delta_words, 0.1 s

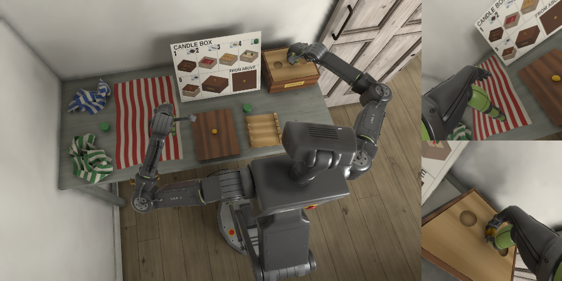R 387 1120 868, 1 100 7, -34 -6 94, 10, tips 15 32 124, 24 57 126, 6 57 125, -10 43 56, -22 42 51. L -179 1009 483, 0 100 0, 18 0 -98, 96, tips 15 12 123, 21 -106 124, 4 -106 125, -13 -107 122, -28 -104 102. Base. Camera 2052, -2 93 36, 100 2 0

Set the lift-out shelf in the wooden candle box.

R down 2 away 1 tipaway 0 close 10t502517495i498490496m499492496r500500501l501500500 L right 0
